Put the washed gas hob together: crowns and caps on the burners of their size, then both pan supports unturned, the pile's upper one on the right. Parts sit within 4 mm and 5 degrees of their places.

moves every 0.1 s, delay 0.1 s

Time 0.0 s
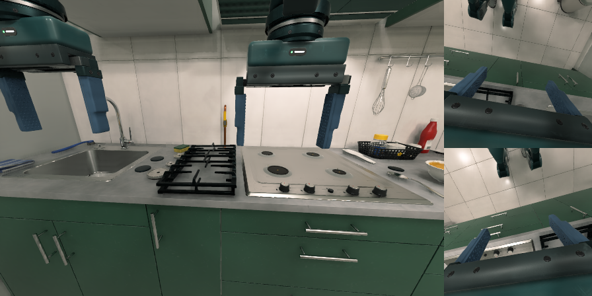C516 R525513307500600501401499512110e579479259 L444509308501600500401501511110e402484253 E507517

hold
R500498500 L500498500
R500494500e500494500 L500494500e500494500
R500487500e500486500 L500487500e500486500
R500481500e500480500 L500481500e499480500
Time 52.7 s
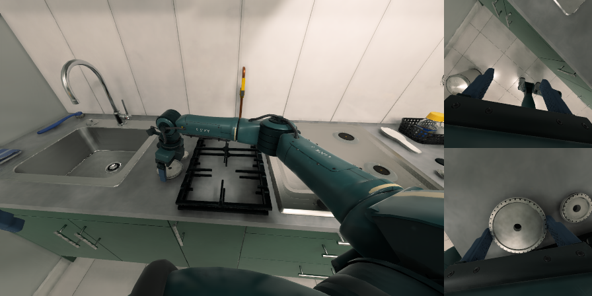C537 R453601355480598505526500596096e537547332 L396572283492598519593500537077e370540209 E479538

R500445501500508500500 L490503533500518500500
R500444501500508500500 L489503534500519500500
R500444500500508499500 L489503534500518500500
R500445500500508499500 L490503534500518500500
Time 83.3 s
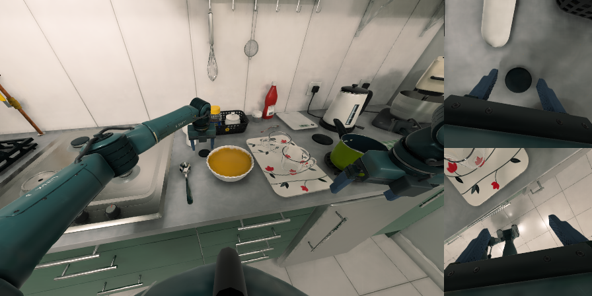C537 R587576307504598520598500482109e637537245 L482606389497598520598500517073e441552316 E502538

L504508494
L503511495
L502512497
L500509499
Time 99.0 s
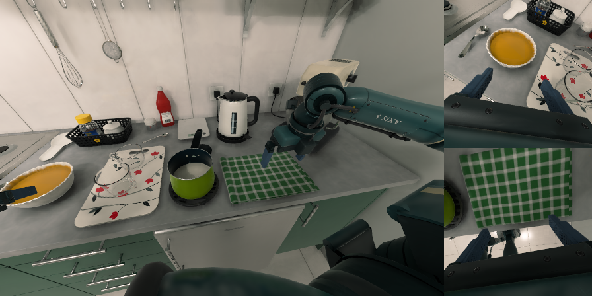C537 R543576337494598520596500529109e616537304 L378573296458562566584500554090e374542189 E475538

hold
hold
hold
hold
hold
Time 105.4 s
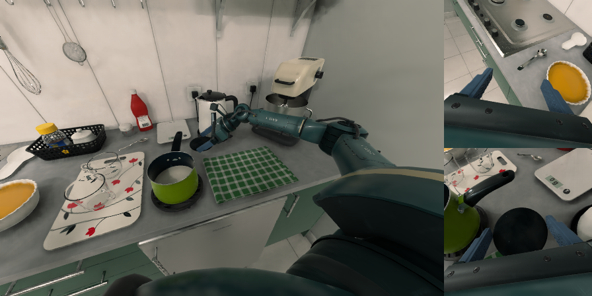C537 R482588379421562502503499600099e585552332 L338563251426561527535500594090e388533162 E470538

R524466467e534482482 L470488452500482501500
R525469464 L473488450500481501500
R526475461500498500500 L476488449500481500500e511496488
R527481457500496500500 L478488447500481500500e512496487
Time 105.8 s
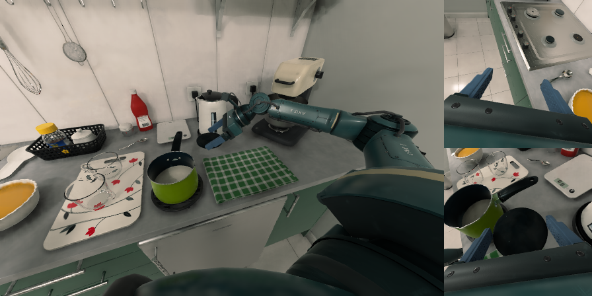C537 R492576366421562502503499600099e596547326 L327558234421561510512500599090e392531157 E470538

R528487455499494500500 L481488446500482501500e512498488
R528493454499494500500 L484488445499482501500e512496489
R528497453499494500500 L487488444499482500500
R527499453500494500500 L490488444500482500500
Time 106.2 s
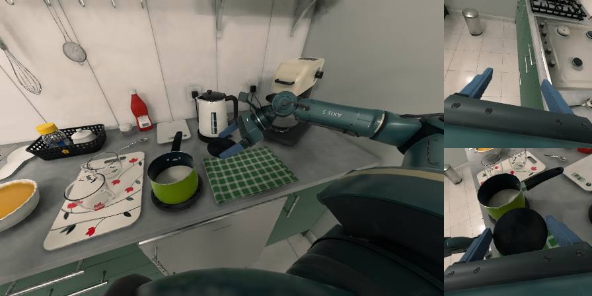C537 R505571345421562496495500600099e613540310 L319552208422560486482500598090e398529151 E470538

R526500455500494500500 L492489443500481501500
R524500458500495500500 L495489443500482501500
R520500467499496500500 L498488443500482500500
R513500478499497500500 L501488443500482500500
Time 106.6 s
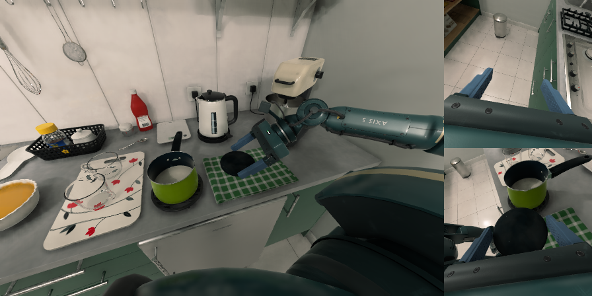C537 R514571329422562491489499599099e620536297 L316548187426560468460500592090e403527147 E470538

R507501488 L503488444499482500500e512497492
L506489443499482500500e511498493
L509489443500482500500
L512488443500482501500
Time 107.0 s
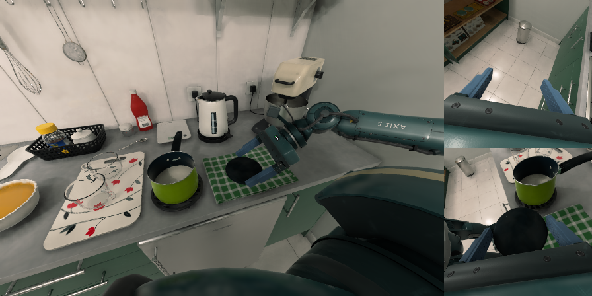C537 R516572325422562489486500599099e622534290 L317543163437560450438500578090e408525144 E470538

L514488445499482501500
L515489446499482500500
R500499500 L515490448500483500500e509497496
L515490453500485500500e508499496
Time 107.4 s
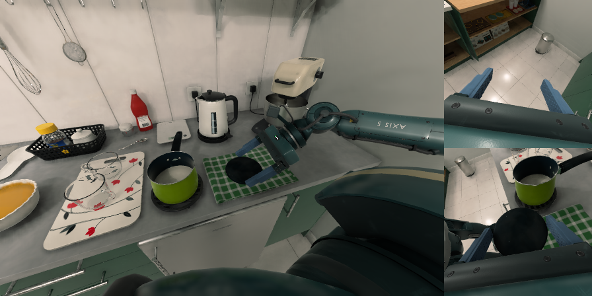C537 R516572325422562489486500599099e622534291 L323539140452559435420500560090e414522141 E470538

L513492461500488500500
L508495474499491500500
L504497486499495500500
hold
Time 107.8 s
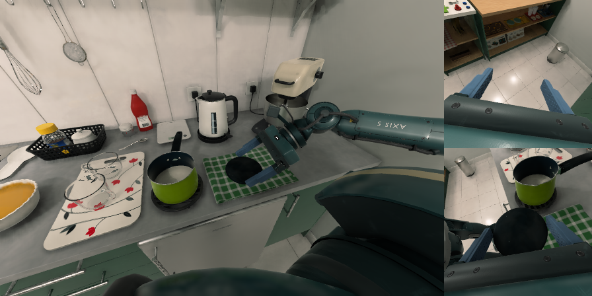C537 R516571325422562489486500599099e622534291 L327536125463559428411500546090e416521140 E470538

hold
L500500500
hold
B500499497
B500496490
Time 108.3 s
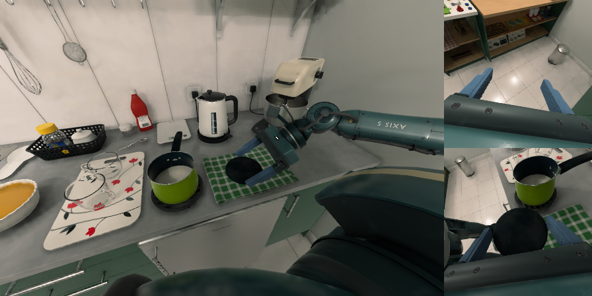C537 R516571325422562489487500599099e622534291 L327535125463559428411500546090e417521140 E470538

B499491479
B499486467
B498481455
B497477446
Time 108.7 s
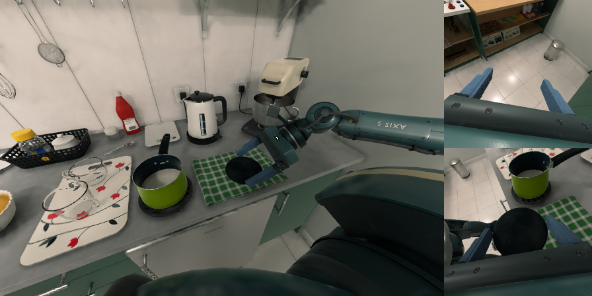C537 R516571325422562489487500599099e623534291 L327535125463559428411500546090e417521140 E470538

B497473438
B496470431
B496469426
B495468422
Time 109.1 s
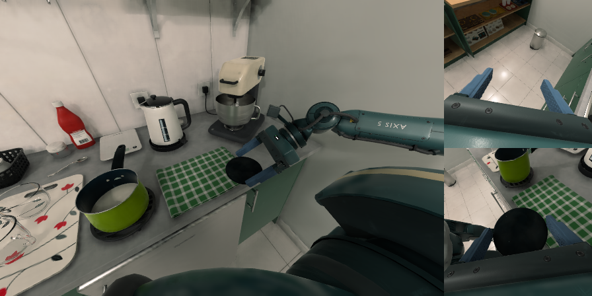C537 R516571325422562489487500599099e619534293 L327535125463559428411500546090e417521137 E470538

B495466420
B495465419
B496466420
B496468422
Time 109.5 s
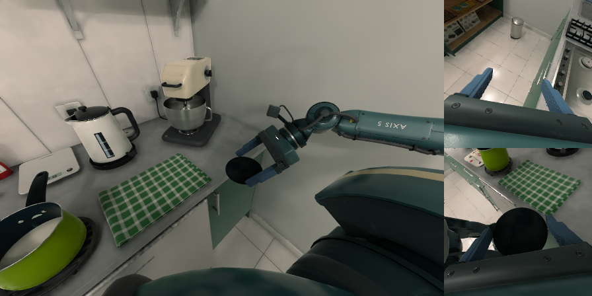C537 R516571325422562489487500599099e619534293 L327535125463559428411500546090e417521136 E470538

B496470428
B496472434
B497476442
B498479450
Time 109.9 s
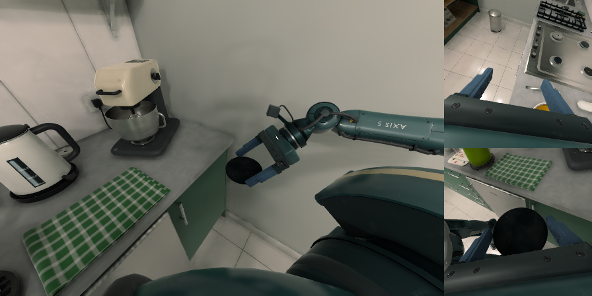C537 R516571325422562489487500599099e620534292 L327535125463559428411500546090e417521138 E470538

B498483461
B499488472
B499494484
B501498493
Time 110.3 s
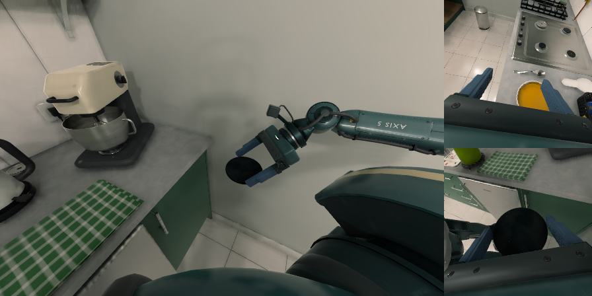C537 R516571325422562489486500599099e621534291 L327535125463559428411500546090e416521139 E470538

B503499492
B508499483
B513497470
B517496459
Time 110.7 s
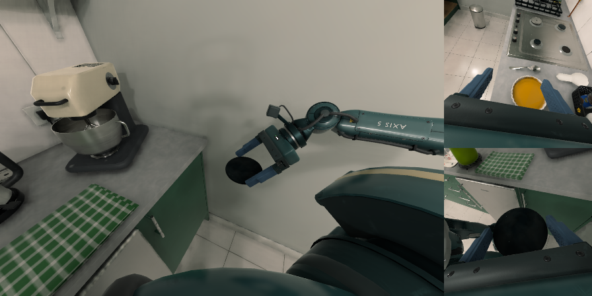C537 R516571325422562489487500599099e622534291 L327535125463559428411500546090e418521139 E470538

B521495448
B524494440
B527493433
B529492428
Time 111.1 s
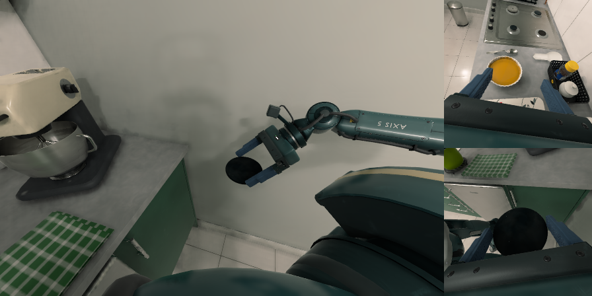C537 R516571325422562489487500599099e621534292 L327536125463559428411500546090e419521137 E470538

B531492423
B533491420
B533491418
B533491420
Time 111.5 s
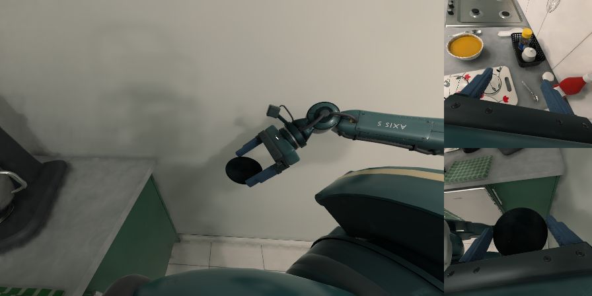C537 R516571325422562489487500599099e623534290 L327535125463559428411500546090e417521140 E470538

B532492420
B531492424
B528493429
B526493436
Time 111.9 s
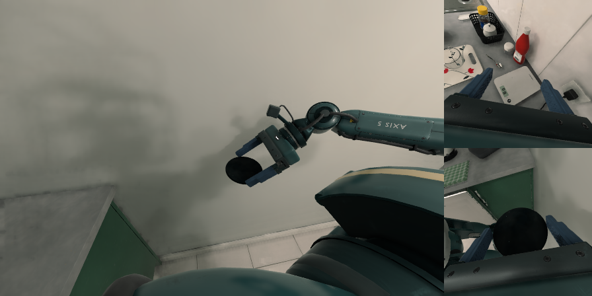C537 R516571325422562489487500599099e621534292 L327536125463559428411500546090e419521136 E470538

B523494444
B519496454
B515497463
B510498474
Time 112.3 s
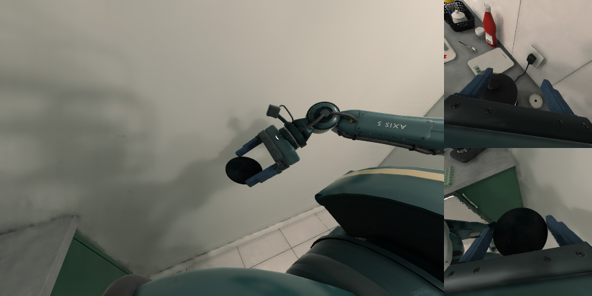C537 R516572325422562489487500599099e622534291 L327535125463559428411500546090e418521138 E470538

B506499486
hold
hold
hold
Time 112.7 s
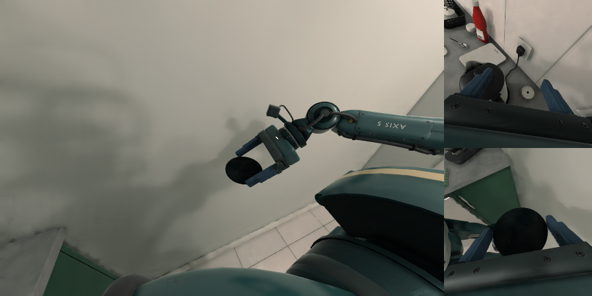C537 R516571325422562489486500599099e622534290 L327535125463559428411500546090e416521140 E470538

hold
hold
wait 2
E504499
E521498
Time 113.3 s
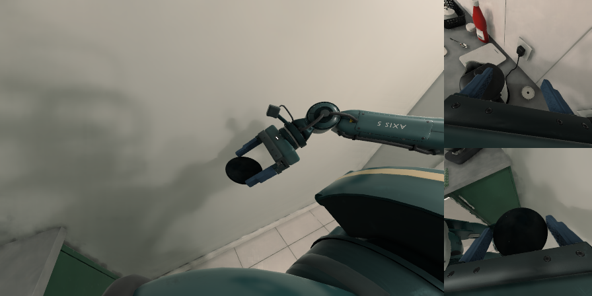C537 R516571325422562489487500599099e622534290 L327535125463559428411500546090e417521140 E470538

E548497
E580496
E610494
E635493
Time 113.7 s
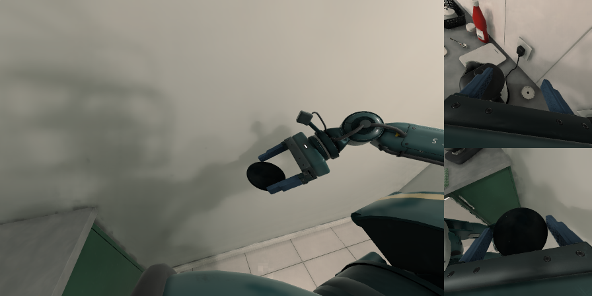C536 R541572317422562511514500599099e634534255 L305536177445559441427500568090e395521167 E486537

E653492
E664491
E666491
E659491
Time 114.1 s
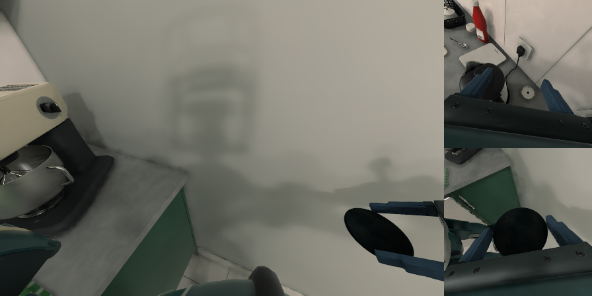C535 R582572282441562552566500575099e626535179 L307536293421559480476500597090e377522236 E519535

E644492
E621493
E593495
E559497
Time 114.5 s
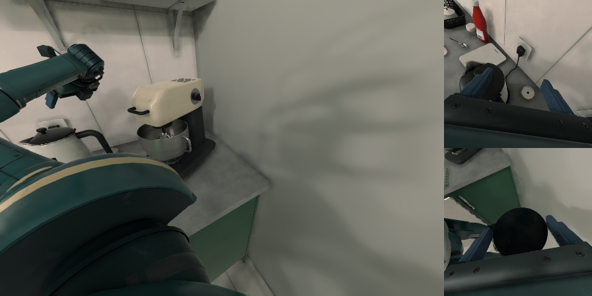C533 R596573228480562576597500525099e575535119 L376537392424559528535500594090e401523305 E553533

hold
hold
hold
hold
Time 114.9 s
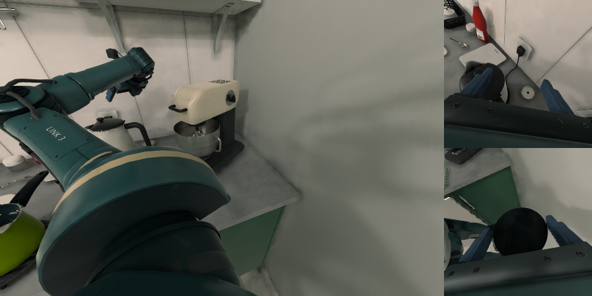C532 R595573214492562578599500510099e557535109 L401537409429559539549500587090e414523319 E562533

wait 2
L499502505
L498505513
L496509525
L494513535500499500500
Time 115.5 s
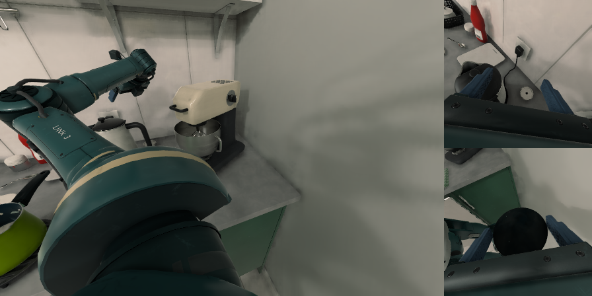C532 R595573214492562578599500510099e557535109 L401538413429559539549500587090e415523322 E562533

L493517543
L493521547
L494526541
L495530532
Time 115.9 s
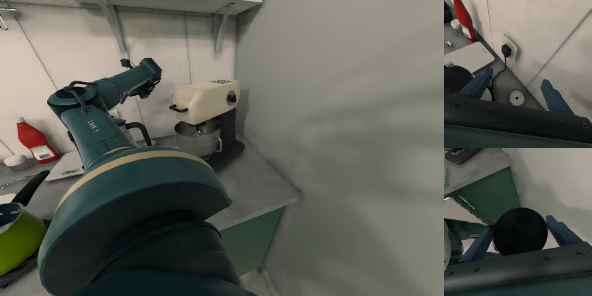C532 R595573214492562578599500510099e557535109 L398546431429559538548500588090e424526335 E562533

L497533522
L498535514
L499536508
L500536504500500500500
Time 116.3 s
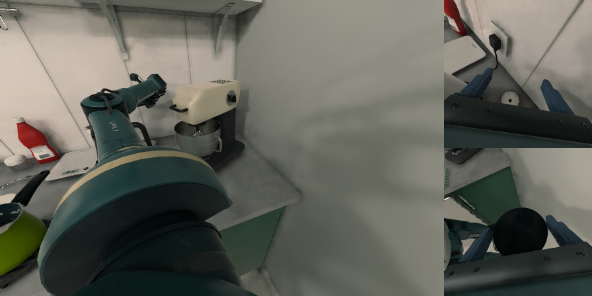C532 R595573214492562578599500510099e557535109 L397561439429559539548500588090e431531343 E562533

L500537502
L500537501
L500537501500500500500
L500537501
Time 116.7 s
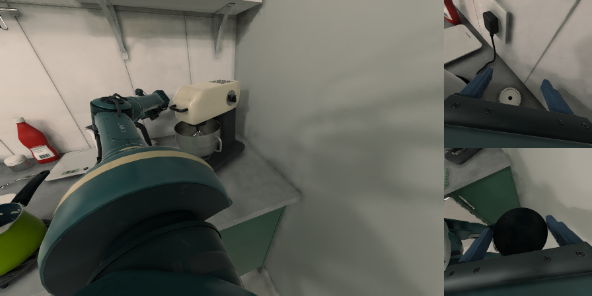C532 R595573214492562578599500510099e557535109 L397576440429559538547500588090e432533344 E562533

L500537501
L500537501500500500500
L500536501
L501535501
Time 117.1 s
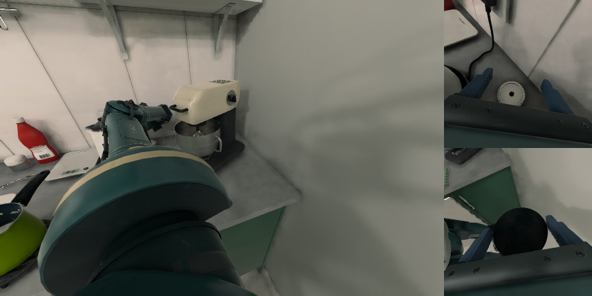C532 R595573214492562578599500510099e557535109 L396594440429559538547500588090e437538348 E562533

L500527501
L500518501
L500509500
hold
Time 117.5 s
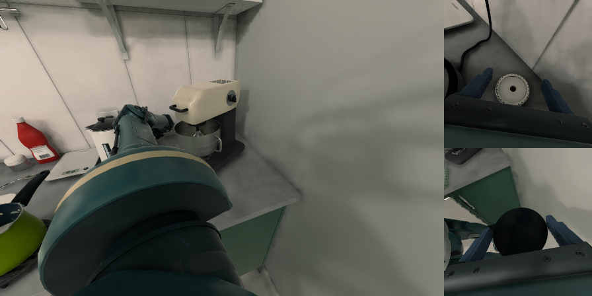C532 R595573214492562578599500510099e557535109 L396603441429559538547500588090e441541351 E562533

hold
hold
L500504499
L499509498
L499513498
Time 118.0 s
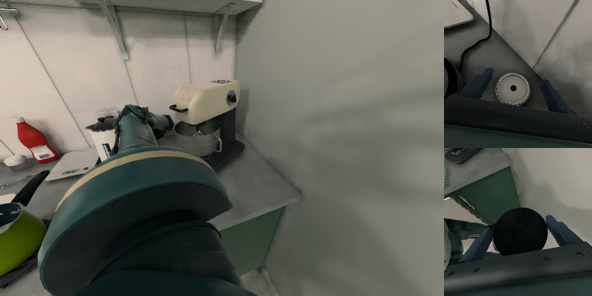C532 R595573214492562578599500510099e557535109 L396604440429559538547500588090e441541351 E562533

L499514498
L500514499
L500511500
L501506501501501500500
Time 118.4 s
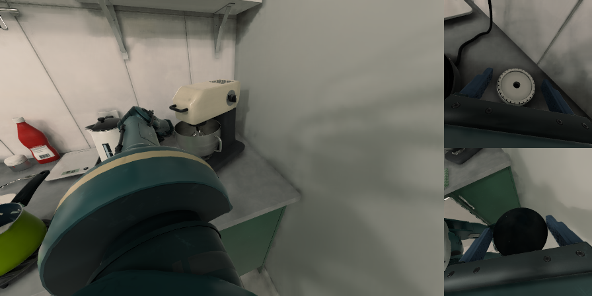C532 R595573214492562578599500510099e557535109 L396609439429559538547500588090e443543352 E562533

hold
L500500499500500500500
hold
L500501500
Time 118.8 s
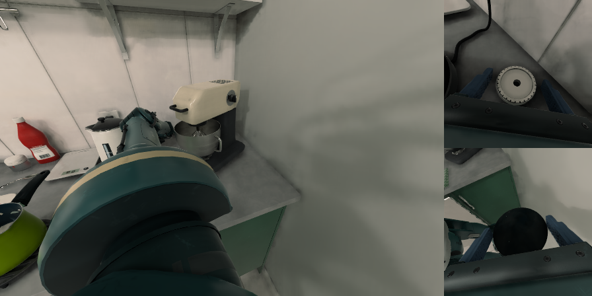C532 R595573214492562578599500510099e557535109 L396611440429559538547500588090e444543352 E562533

L499503501
L498504501
L498503500
hold
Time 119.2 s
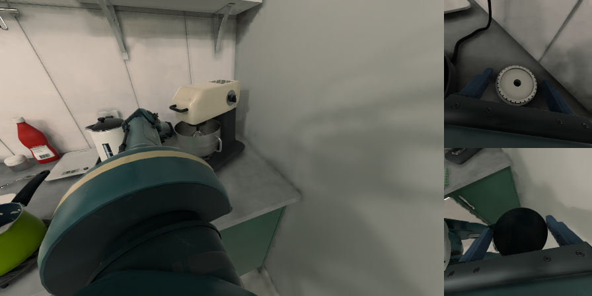C532 R595573214492562578599500510099e557535109 L396612440429559538547500588090e445544353 E562533

hold
L500500500500500500460
L500501500500500500460
L500501500500500500460
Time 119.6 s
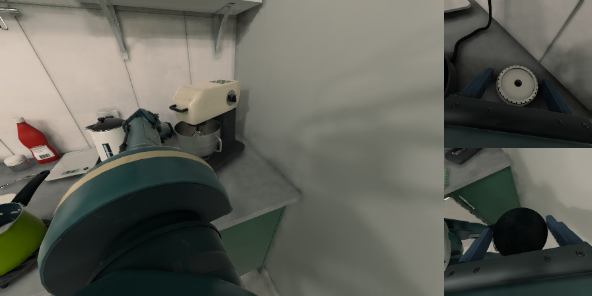C532 R595573214492562578599500510099e557535109 L395612440429559538547500588084e445544353 E562533

L500500500500500500460
L500500500500500500490
L500500500500500500490
L500499500500500500490
L500495500
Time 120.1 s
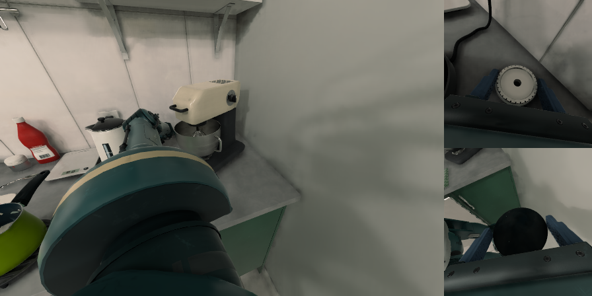C532 R595573214492562578599500510099e557535109 L395612440429559538547500588071e445545353 E562533

L500489500
L499483499
L499478499
Re500500499 L499473499e484491490
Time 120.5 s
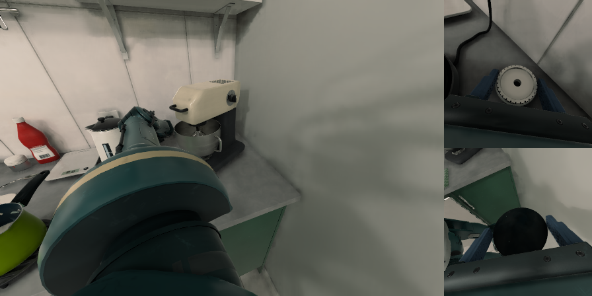C532 R595573214492562578599500510099e557535109 L395607439429559538547500588071e441541351 E562533

L500468499e482492490
L500463499
L499459498
L499457498
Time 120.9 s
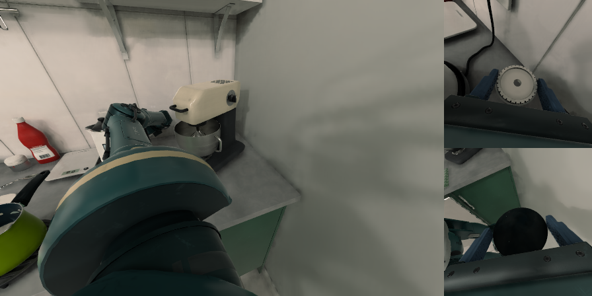C532 R595573214492562578599500510099e557535109 L396593439429559539547500588071e434537346 E562533

L500456499500499500500
L500457499
L500457499
L500456498e496494497
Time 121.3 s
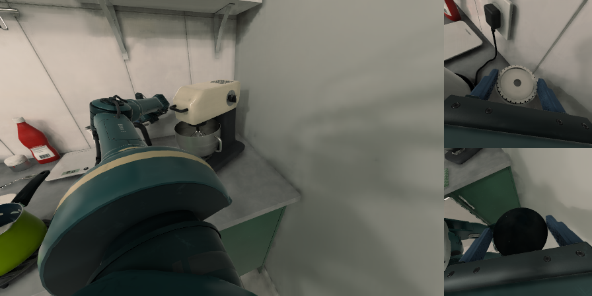C532 R595573214492562578599500510099e557535109 L396576439429559538547500588071e431534343 E562533

L500457497500500500500e497496497
L500459492
L501461485
L502463474
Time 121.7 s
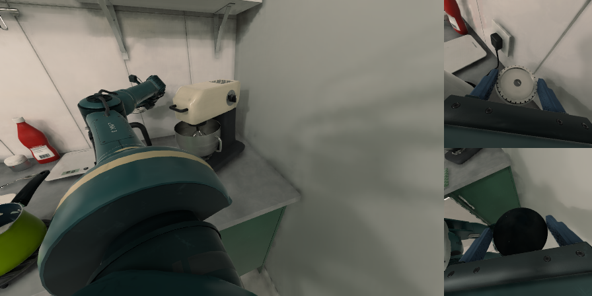C532 R595573214492562578599500510099e557535109 L396558437429559538547500588071e429531341 E562533

L502467464
L502473456e474487466
L503478452e474491462
L503483455
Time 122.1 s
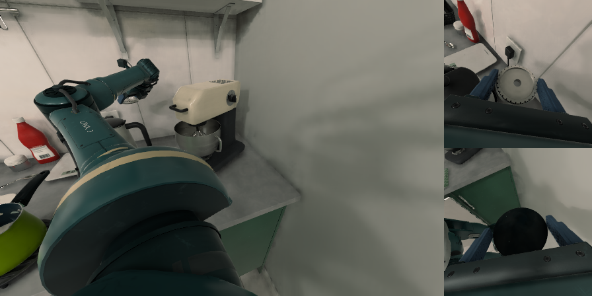C532 R595573214492562578599500510099e557535109 L397542421428558539547500588071e417524325 E562533

L502486460
L502490471
L501494482
L501499492
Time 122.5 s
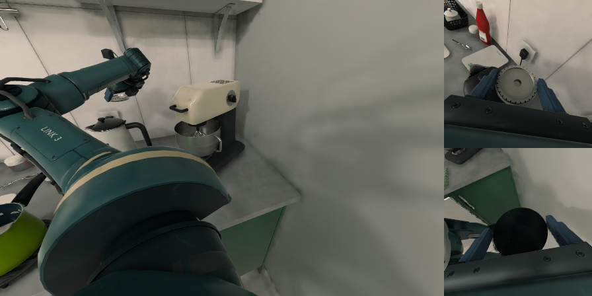C532 R595573214492562578599500510099e557535109 L398537407428558539548500588071e412522316 E562533

hold
hold
hold
hold
